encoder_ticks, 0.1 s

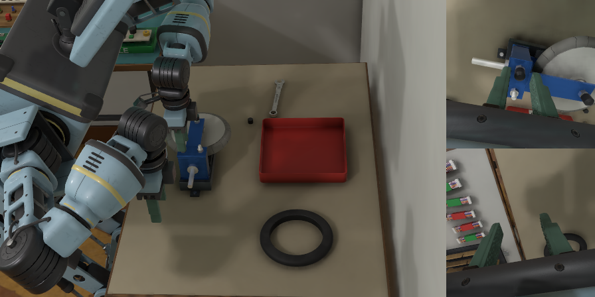R joints 140 75 -80 129 -67 109 -123, 357 -340 236, -1 0 -100, 0 100 0, 52. L joints 144 8 -99 113 -72 76 -79, 356 -32 142, 0 0 -100, 0 100 0, 28. Torso joints 341. Base. Camera 679 -1379 1322, -12 74 -66, 99 9 -9
3646,2906,1142,3511,1282,3288,653,52,3686,2136,916,3337,1231,2914,1152,28,341,0,0,2048

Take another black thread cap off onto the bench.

3646,2906,1142,3511,1282,3288,654,52,3680,2135,910,3339,1222,2908,1154,28,341,0,0,2048
